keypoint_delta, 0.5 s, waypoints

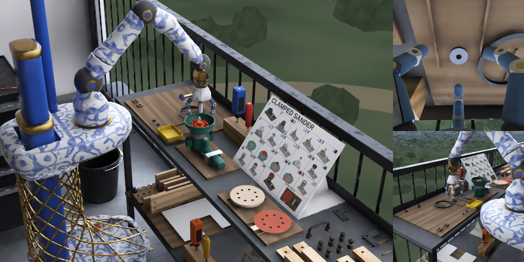R 18 1246 2267, -1 100 0, 2 0 100, 89, tips 0 -58 147, 44 25 147, -42 24 147. Base. Camera 1298, 0 50 86, 100 0 0

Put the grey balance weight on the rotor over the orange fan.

R496501499504499538494499460t500519494i483490486m517490486 B500500500
